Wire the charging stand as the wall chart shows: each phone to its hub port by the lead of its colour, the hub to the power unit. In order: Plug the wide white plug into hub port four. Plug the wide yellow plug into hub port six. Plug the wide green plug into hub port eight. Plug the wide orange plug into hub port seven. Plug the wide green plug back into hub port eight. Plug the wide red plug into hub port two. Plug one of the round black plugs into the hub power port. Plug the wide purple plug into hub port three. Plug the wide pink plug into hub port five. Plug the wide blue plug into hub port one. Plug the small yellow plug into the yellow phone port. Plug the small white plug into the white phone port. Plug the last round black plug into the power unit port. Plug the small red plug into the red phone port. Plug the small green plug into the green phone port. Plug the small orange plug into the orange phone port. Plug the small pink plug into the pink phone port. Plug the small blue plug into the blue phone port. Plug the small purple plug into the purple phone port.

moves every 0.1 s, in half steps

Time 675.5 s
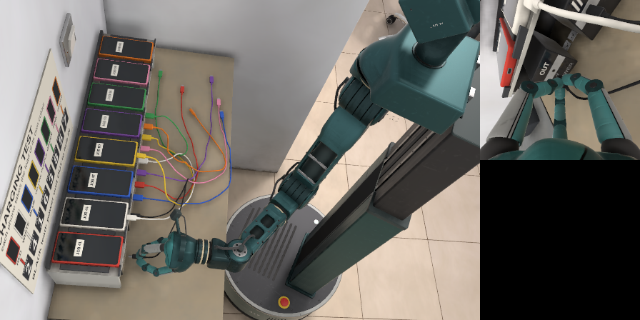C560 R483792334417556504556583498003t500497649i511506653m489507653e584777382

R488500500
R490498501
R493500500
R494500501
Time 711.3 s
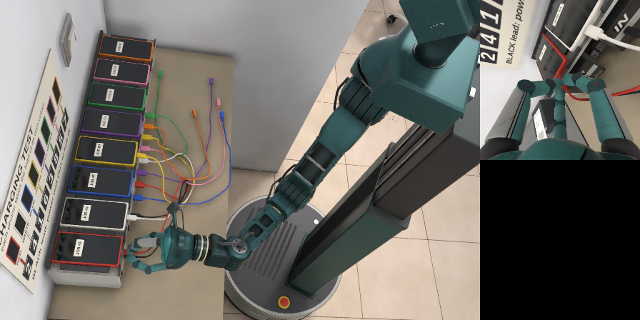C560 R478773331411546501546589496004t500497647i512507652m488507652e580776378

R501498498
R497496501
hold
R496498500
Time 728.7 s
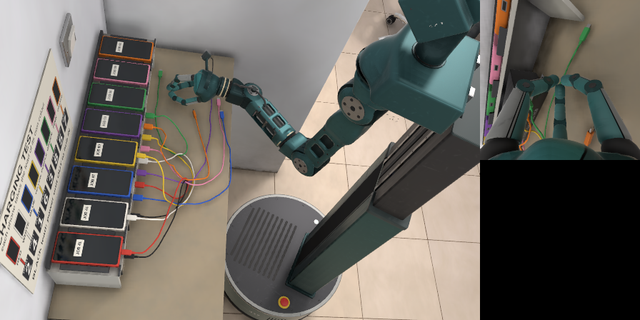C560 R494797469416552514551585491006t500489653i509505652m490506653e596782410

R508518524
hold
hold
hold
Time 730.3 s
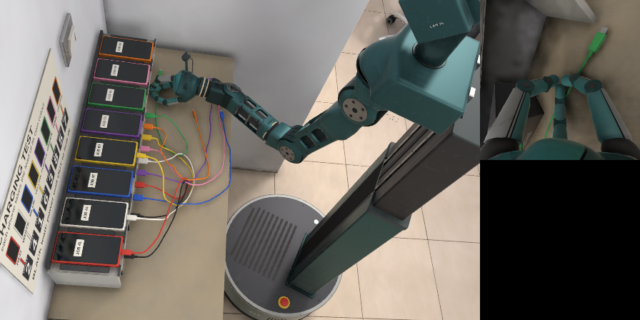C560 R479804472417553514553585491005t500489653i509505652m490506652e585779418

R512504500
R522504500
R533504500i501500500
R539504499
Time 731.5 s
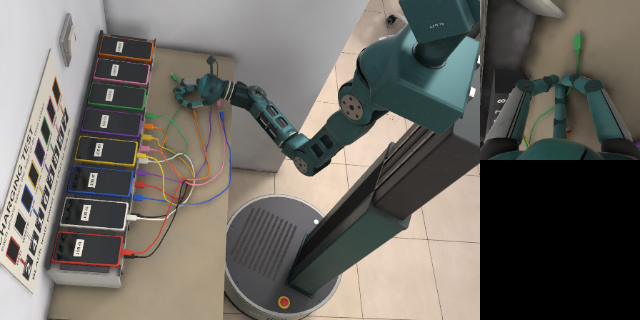C560 R499804471417553514553585491005t500489653i510506653m491505652e597782410

R506490499
R500470500
R500456500
R500468500i499500500
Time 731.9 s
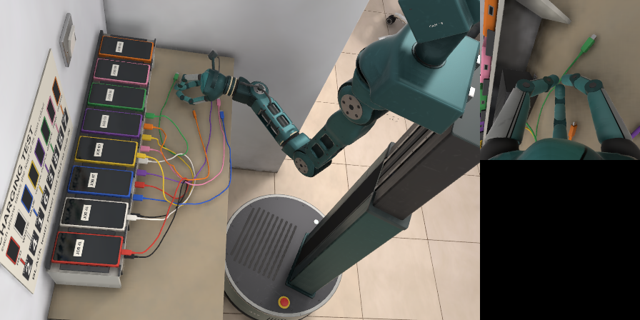C560 R499798471417554514553584491006t500489653i510506653m490506652e598782410

R500488500
hold
hold
hold
R498492506501510503500t500495500i504503500m496502500
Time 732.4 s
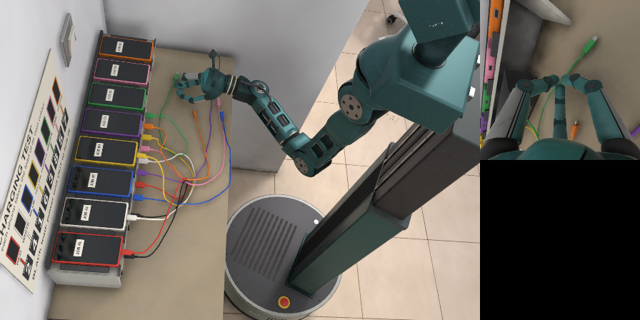C560 R499797471417554514553584491006t500489653i510506653m490506652e597782410

R495482511501520506500t500493500i506503500m494503500
R496478517502530508500
R498478522501538510500
R499482523499542509500
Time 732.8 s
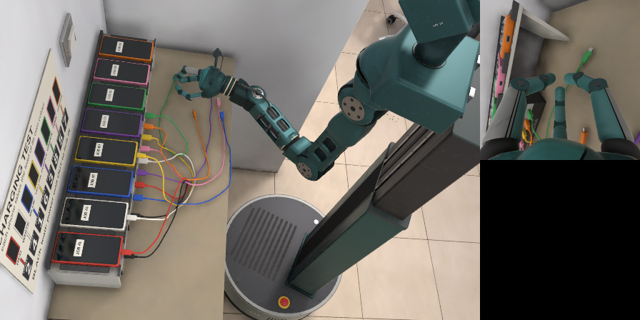C560 R498793475419549531545587481018t500482653i515509653m485509652e599782407

R499486523497542505500
R501490524494544501500
R502492527494544498500
R502496527492546497500
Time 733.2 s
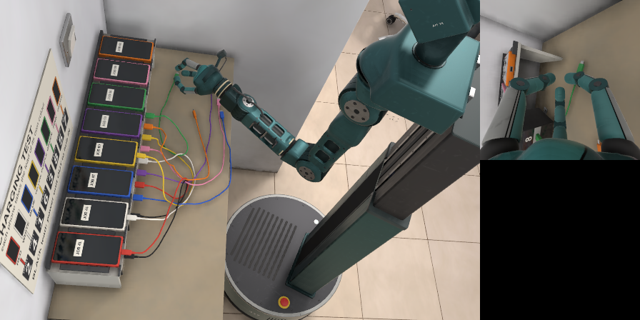C560 R499791481431549554535587466019t500482653i515509653m484509652e598782406

R503500525489548495500
R501502524487550494500
R501504524484550492500
R499504523480552490500
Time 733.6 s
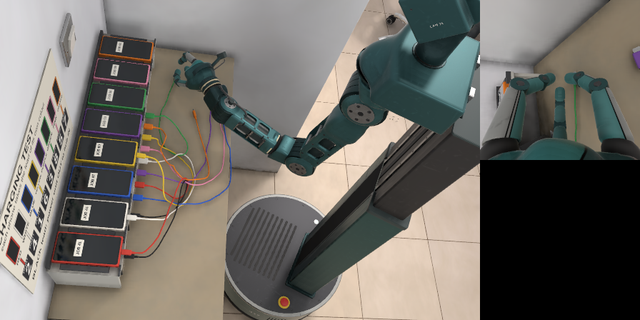C560 R500791487456557569523582447019t500482653i515509653m484509652e589781410

R496506521474552488500
R488508518471554486500
R480510516466552486500
R475508510464546486500
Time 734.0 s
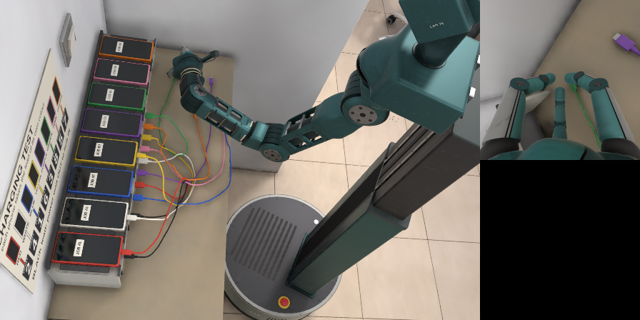C560 R498793491488574566505567426019t500482653i515509653m484509652e567773417

R475510505464538489500
R484522502475524494500
R496532500489510498500
R501526498
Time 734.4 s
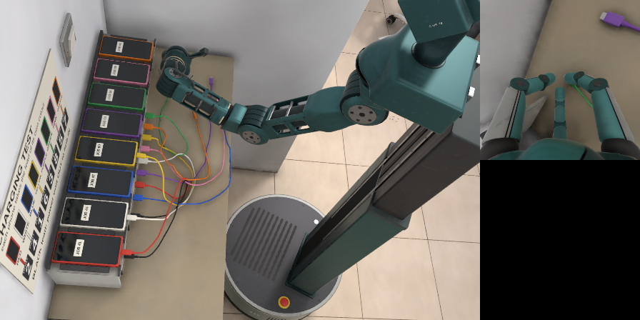C560 R495798491504585553493553415019t500482653i515509653m484509652e553764422

R500508500500500500500
hold
hold
hold
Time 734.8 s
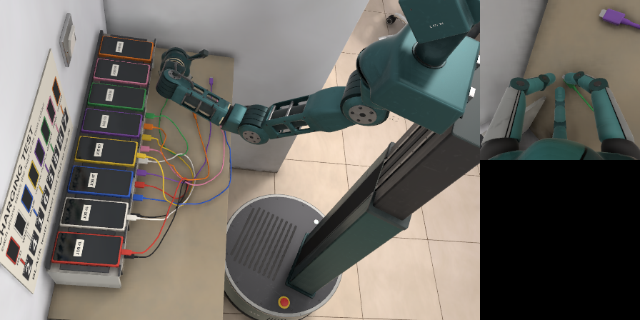C560 R495799491504585553493553416019t500482653i515509653m484509652e553764422

R498508499
R499514497
R498516499
R500516500
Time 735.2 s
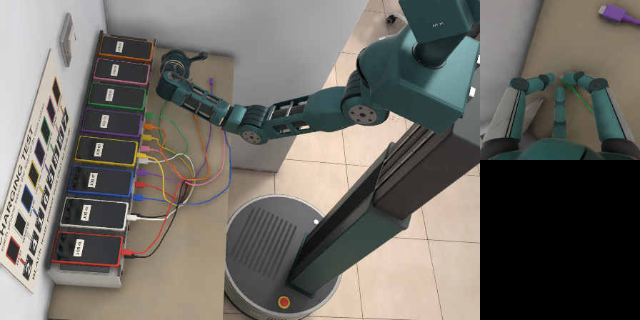C560 R495802491504585553493553415019t500482653i515509653m484509652e553764422

R500514500
R500510500
R500506500
hold
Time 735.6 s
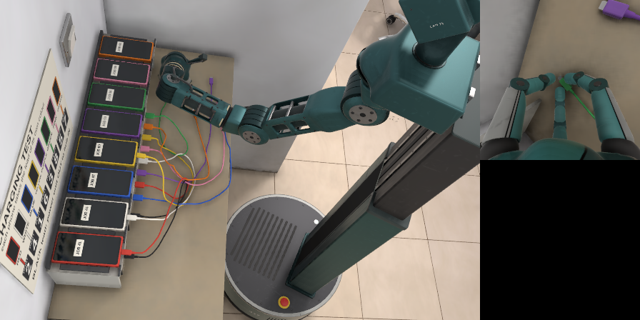C560 R495804491504585553493553416019t500482653i515509652m485509652e553764422

hold
R501504498t500506500i496498500m504498500
hold
R504504498498498499500t500506500i496498500m504498500
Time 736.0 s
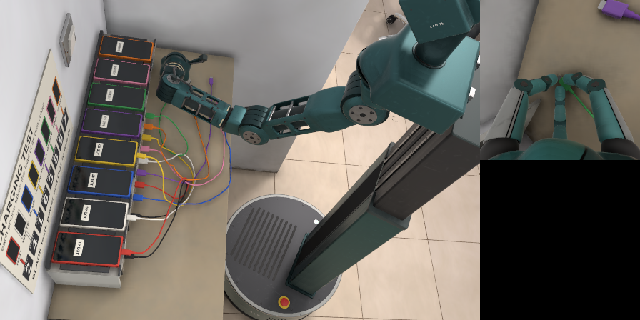C560 R495804491504585553493553416012t500487653i513507653m487508653e553764422

R504504498498496499500t500501499i498499499m502499499
R505504496500496500500t500503497i494497496m506497496
R505504496500496500500t500505496i491495494m509495494
R504504498500496500500m509495495
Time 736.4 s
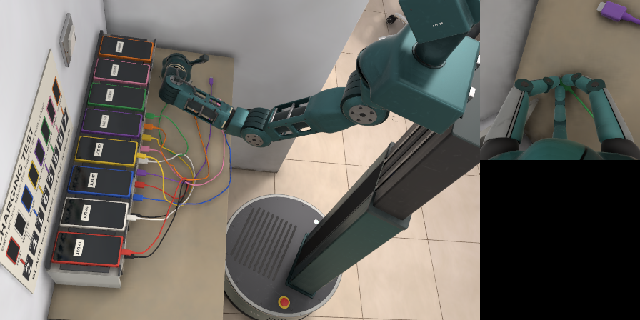C560 R496804490502585553496553415007t500491650i511506651m488507651e555766421

R506502499500494500500
R510500495500488500500t500501500
R516500494500482500500
R520500491500476500500
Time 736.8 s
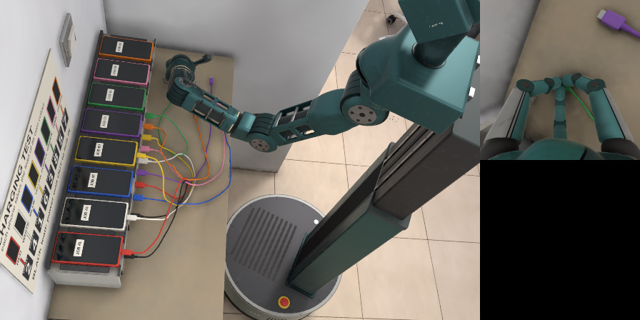C560 R498804489497585553505553415006t500493649i511506651m488507651e560770420

R523500491500472500500
R524500489500470500500
R524502489500470500500t500498501i496498498m505497498
R524504489500470500500t500499500i495497498m506497497
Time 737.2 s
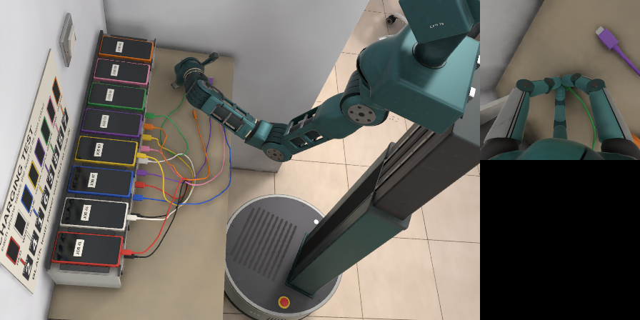C560 R502804487485585551523553418005t500492650i510506651m488507651e572776417

R523504491500472500500i494497497m507496497
R522502492500474500500t500501499i493496497m508496496
R519502493500478500500
R512502496501486498500t500501500
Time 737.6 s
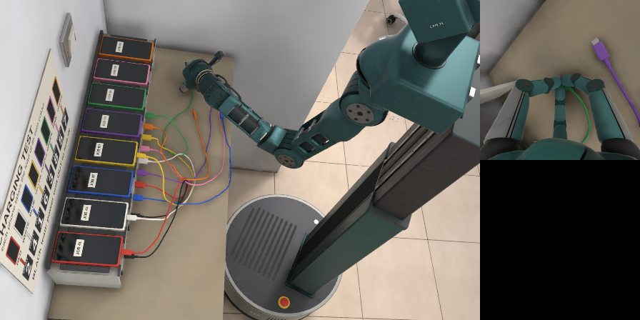C560 R506803485476585548537553424005t500493649i510506651m488507651e582779414

hold
R500504500
hold
hold
hold
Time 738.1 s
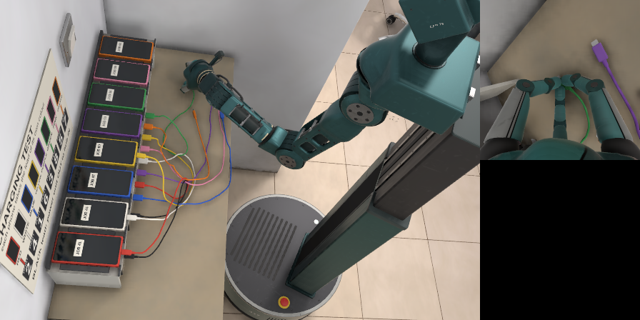C560 R506803485476584548538554425005t500493649i510506651m488507651e583779414

R500506500498512499500
R500508500498524499500t500498500i496498497m505497497
R498508499498530499500t500493502i501501499m501500499
R498508499500528500500t500490503i505503501m498501501
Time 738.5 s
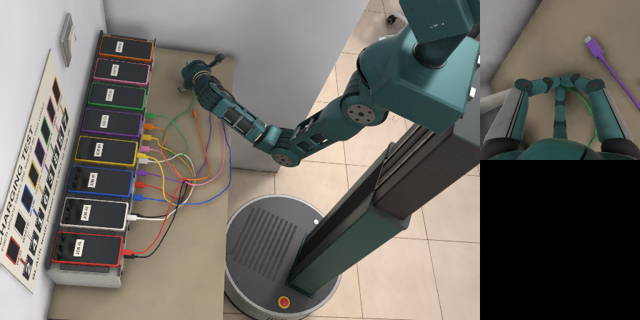C560 R506804485484585551526553419008t500489650i509505650m487507651e579778414

R500506500500522500500i506504502m497502501
R499502502500514500500i507504503m498501501
Rt500498501i506503503m498501501
Rm497502501
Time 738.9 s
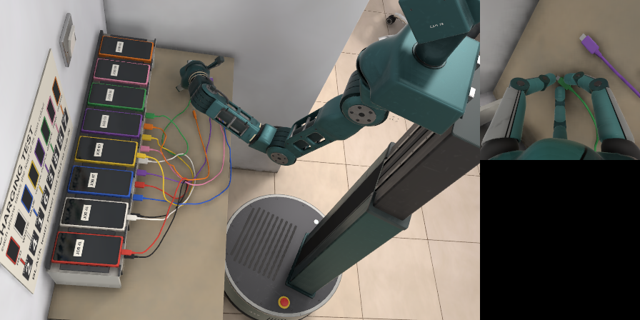C560 R506804485488585552519553418017t500483652i514508652m486508652e576777415

R501500503m497502501
Ri504502502
hold
Rm498501502
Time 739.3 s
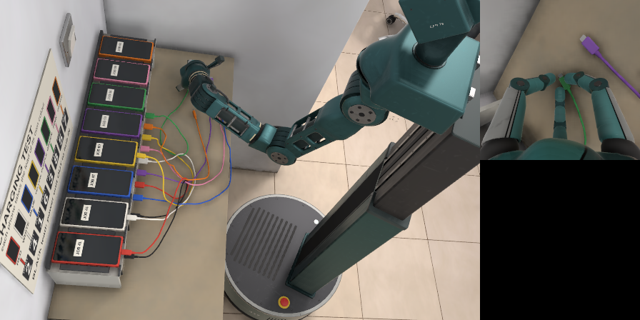C560 R506804485488585552519553418019t500482653i515509652m484509652e576777415

hold
hold
Rt500499500i504502502m497502501
R500502500500502500500t500498500i504502501
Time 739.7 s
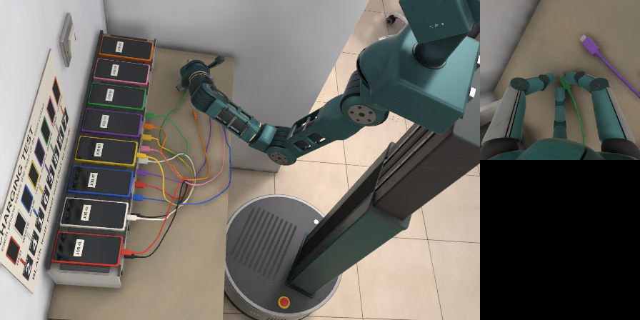C560 R506803485488584552519553418020t500482653i516509653m484509653e576777415

R501500498511508502500
R499500497523512505500i504502501
R499502494528514504500m498501500
R499502494531514503500
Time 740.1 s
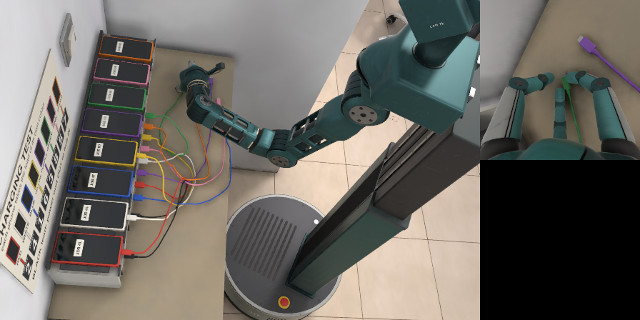C560 R507803485492575566510566426024t500480653i518510653m482510653e576778413

R499502494531512503500
R499502494529512502500
R499504494529514502500i501501500m501499500
R497504493528512504500
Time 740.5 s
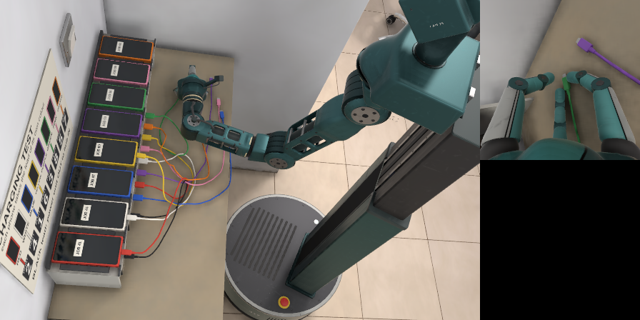C560 R507803484497558581503581442025t500480653i519511653m482510653e573777411

R499506494518506502500i500500499
R497508498
R500512500m501500499
R500514500i500500501
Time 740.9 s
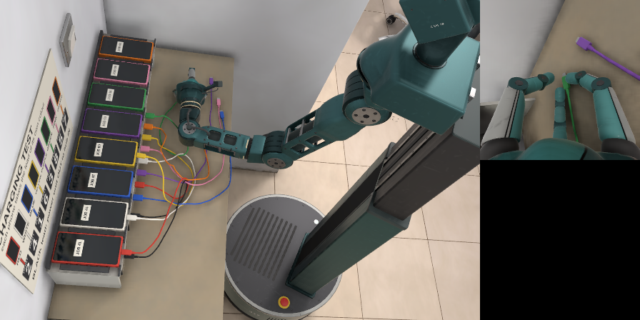C560 R507804484498553585501585447022t500480653i516510651m484509652e571776411

R500514500
R499514502i502501502
Rm498501501
hold
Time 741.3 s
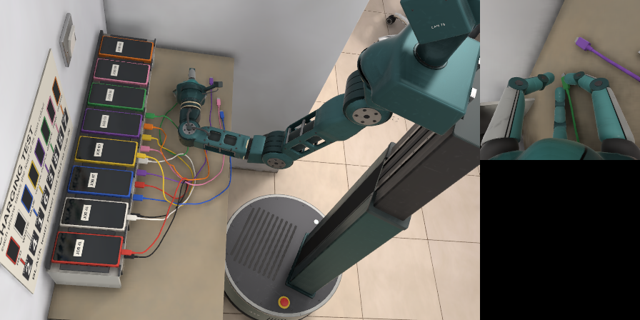C560 R507804483498553585501585447020t500480653i515509652m485509651e571776411

Ri504502502
R499510502497508501500m497502502
R499502502497520501500
R501500503498522499500i505503503
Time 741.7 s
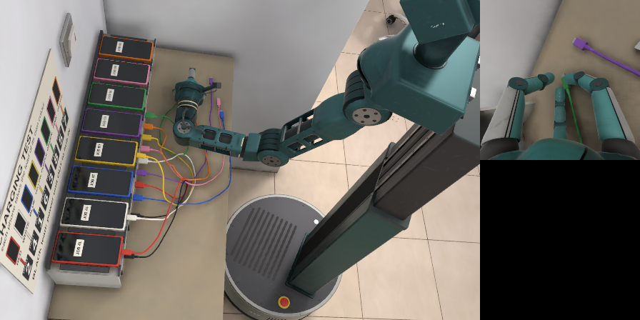C560 R507804483505553584496584447021t500480653i516509652m484509652e567774411

Rm497502502
R503506502
R503512502i504502501
R503516502
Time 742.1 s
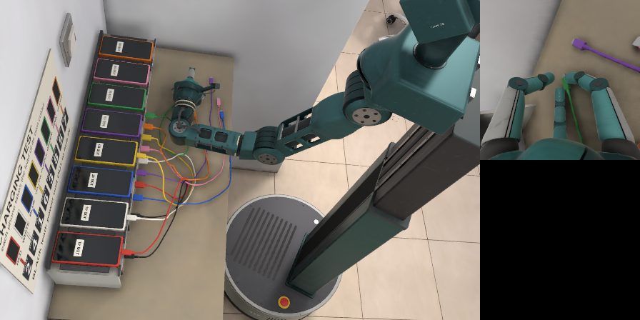C560 R507803484508553585494585447022t500480653i516509653m483510653e564773412

hold
hold
Rt500503500i500500501m502499500
R502518501t500506500i497498501m505497500
hold
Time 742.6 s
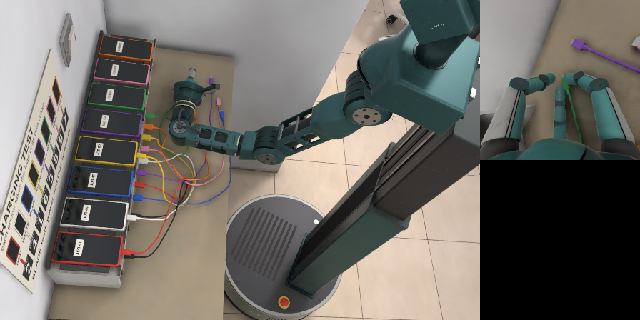C560 R507804484508553585494585448016t500483653i514508652m486508652e564773412

R501516503t500506499i502501500m499500500
R501518503t500502498i498499498m503498498
Rt500504497i494496496m507496496
R501518503t500504497i492495496m509495495
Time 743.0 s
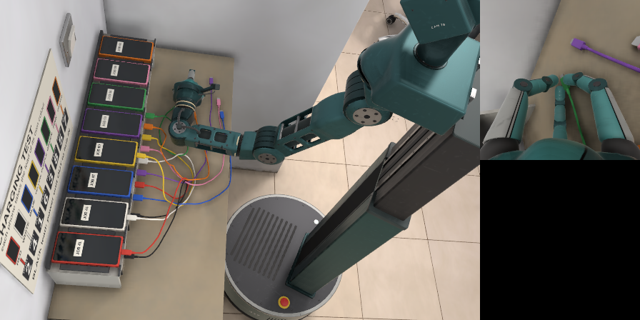C560 R507804484508553585495585448011t500488651i513507651m487507652e564773412

hold
hold
Rm508495496
R501512503
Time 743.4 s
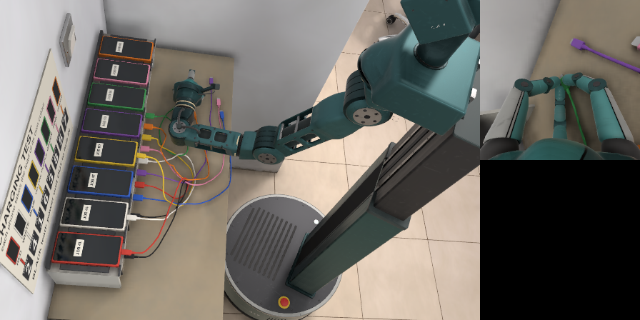C560 R507804484508553584495585447008t500492649i512507651m488507651e564773412

R501508503
R501502503
R501496503
R502492501
